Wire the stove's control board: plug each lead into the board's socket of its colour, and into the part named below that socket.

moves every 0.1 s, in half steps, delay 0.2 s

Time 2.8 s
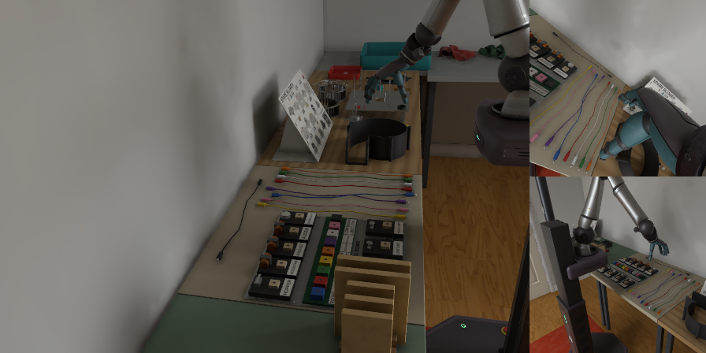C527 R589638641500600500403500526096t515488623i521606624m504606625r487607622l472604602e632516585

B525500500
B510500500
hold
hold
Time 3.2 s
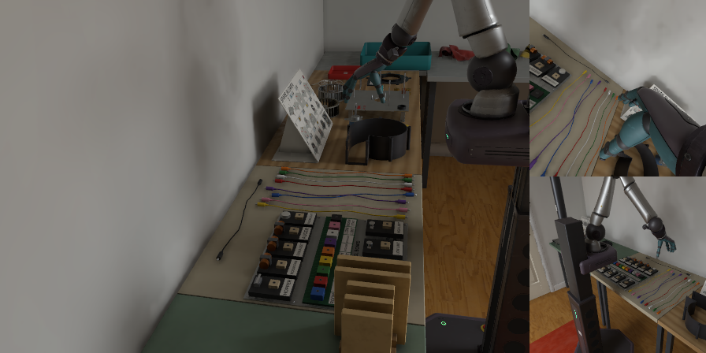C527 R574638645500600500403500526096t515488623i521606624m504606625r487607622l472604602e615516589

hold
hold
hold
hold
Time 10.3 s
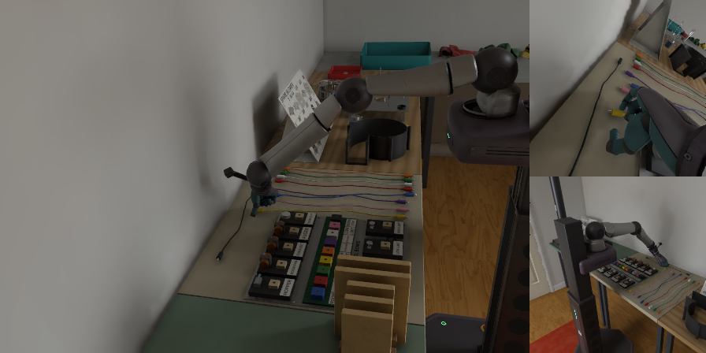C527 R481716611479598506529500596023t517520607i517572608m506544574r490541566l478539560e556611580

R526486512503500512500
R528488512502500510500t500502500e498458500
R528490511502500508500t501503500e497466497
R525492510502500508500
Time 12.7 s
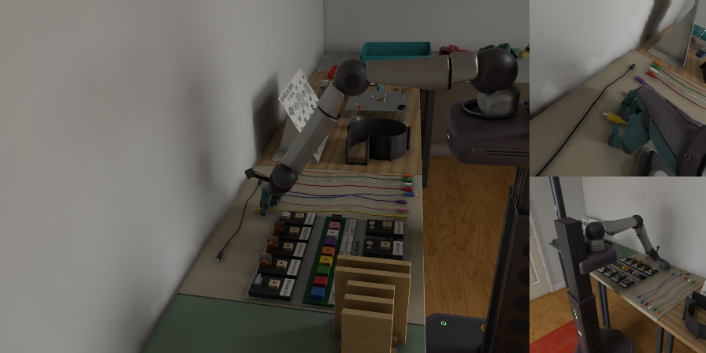C527 R484721616466594500501500600012t517528606i517567608m506544574r490540566l478539560e555600583

hold
hold
Rt500505500i500495500
R502498501
hold
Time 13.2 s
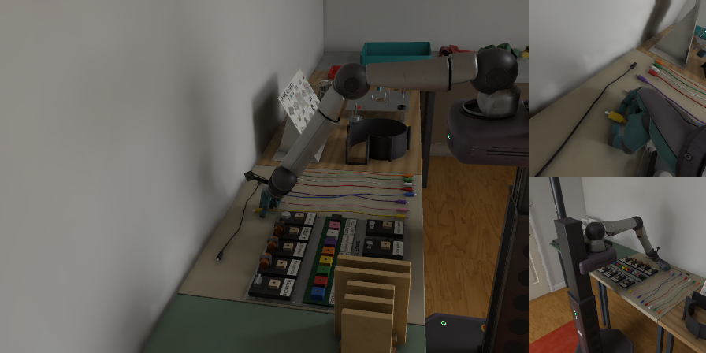C527 R484722616466594501501500600012t517528606i517567608m506544574r490540566l478539560e555603583

Ri500495500
Ri500495500
Rt500497500
Rt500498500i500499500
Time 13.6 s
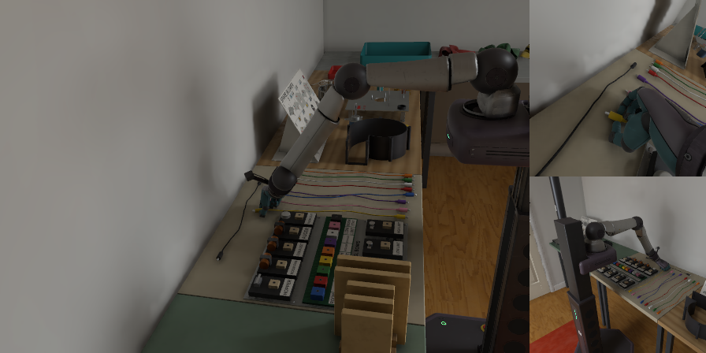C527 R484722616466594501501500600004t517533606i518561608m506544574r490540566l478539560e555602583

Rt501502498i501498498m500500499r500500499l501500499
Rt501507498i501494497m500500497r500500497l501500497
Rt501508497i501493496
Rm500500497r500500497
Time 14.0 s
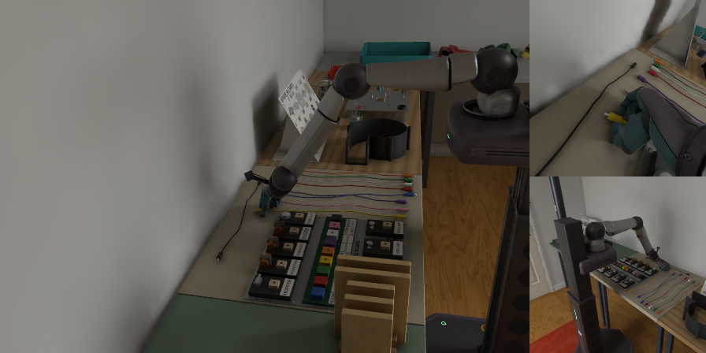C527 R484722616466594501501500600004t518532606i519558607m506544574r490540565l479539560e555602583

Rt500507497i501493497m500500497r500500497l501501497
Rm500500497
R502496501m500500497r500500497
R502484501m500500497r500501497l500500498
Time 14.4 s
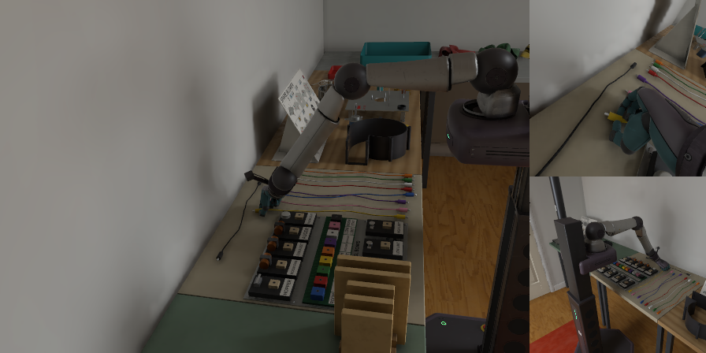C527 R484722616466594501501500600002t518534606i518557607m506544570r490540562l479540556e555602583

R500466502
R498442500503486495500t501506497m500500497r500501497l500500498
R494422501511460485500
R484410502519434477500m500500497r500501498l500501498e503414495
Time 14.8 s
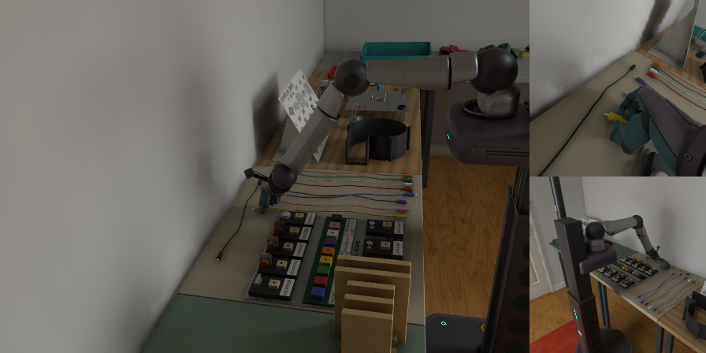C527 R484719616465594501501500600001t517534606i518558608m506544567r490541559l479540553e555600583

R470408504528414472500
R449430501534404473500
R423464499539402476500m500501499r499501499l500501499
R426496492539408482500e492536477
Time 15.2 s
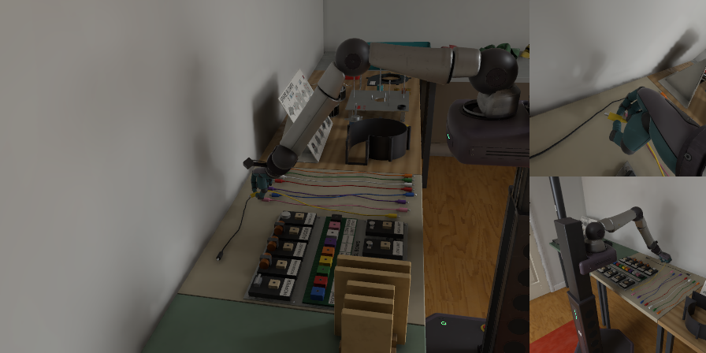C527 R481704616478598501461490592001t518534606i518558608m506544563r490542557l478541551e556586583

R454512481536422489500
R486516469531432492500
R512514460530438495500e507500535
R538504453530438496500e517478568
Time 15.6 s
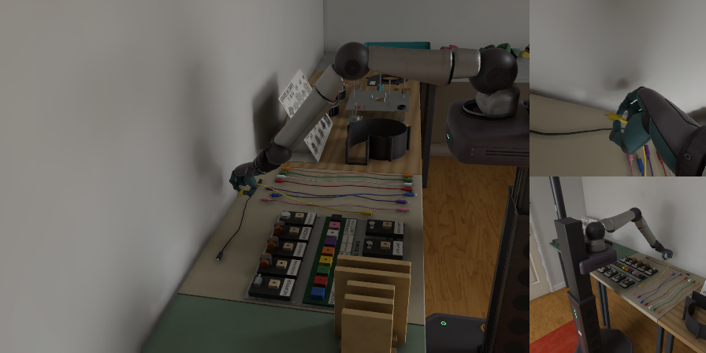C527 R470703615486598515419480555002t518534606i518558608m506545563r490543556l478542551e555588580

R554492445531438500500e523464575
R569486433535432501500
R584484417541424500500
R598488407548416500500
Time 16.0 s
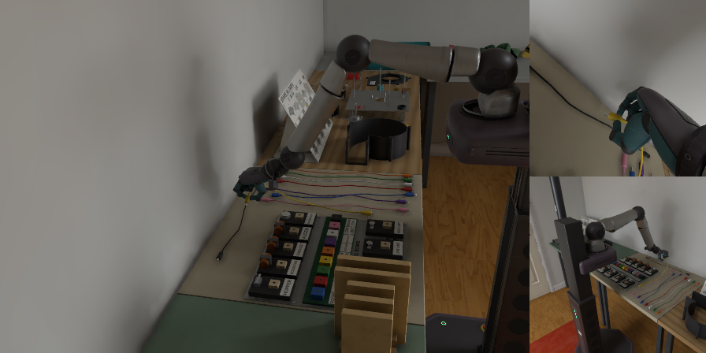C527 R476703608481594527405475518002t518534606i518558608m506545563r490543556l478542551e557585587

R604490405552414503500
R601496410555418505500
R593504419555428507500
R578514433547442507500
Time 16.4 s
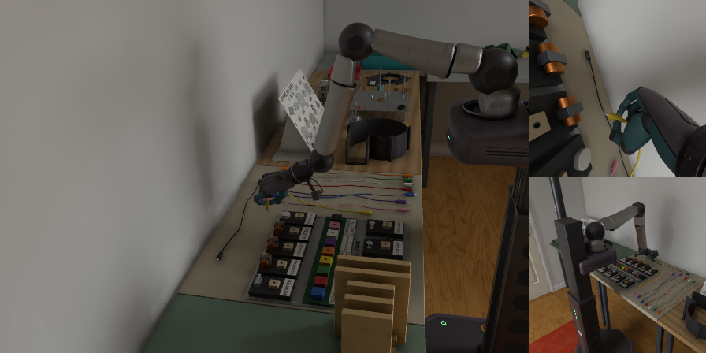C527 R492701592463584540410478464002t518534606i518558608m506545563r490543556l478542551e559578589

R559528450534460506500
R538530470520476505500
R521520486
R510508498
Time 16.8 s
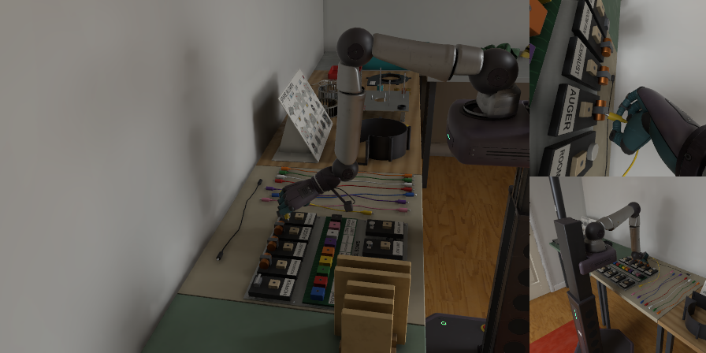C527 R504703581446571545428489432002t518534606i518558608m506545563r490543556l478542551e556579579

hold
hold
hold
R506506499
R509514496
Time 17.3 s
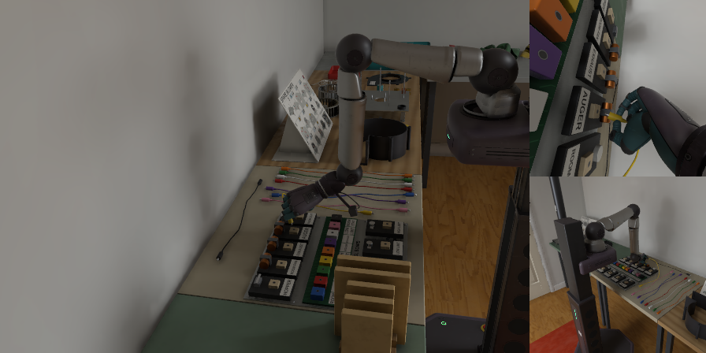C527 R505705580444569545430489429002t518534606i518558608m506545563r490543556l478542551e555582577

R511520493
R509518494e498520507
R509512494e499510502
R509504496t500506498i502492496r500501500e499506504
